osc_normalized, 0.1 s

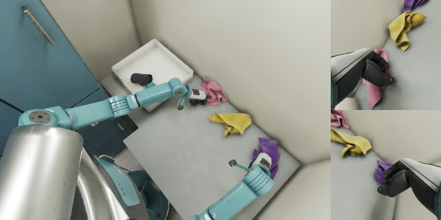R 582 -285 908, 0 0 -100, 100 -1 0, 29, tips 15 25 124, 21 69 125, 4 69 125. L 653 104 819, 7 -4 -100, -86 50 -7, 31, tips 15 -24 124, 21 -70 126, 4 -69 125. Base. Camera 258 -181 1744, 23 37 -90, 76 -64 -7

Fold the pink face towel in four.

[0.000, 0.000, 0.000, 0.000, 0.000, 0.000, 0.39, 0.000, 0.000, 0.000, 0.000, 0.000, 0.000, 0.000, 0.000, 0.000, 0.000, 0.000, -0.008, 0.000, 0.000, 0.000, 0.35, 0.000, 0.000, 0.000, 0.000, 0.000, 0.000, 0.000, 0.000, 0.000, 0.000, 0.000, 0.000]
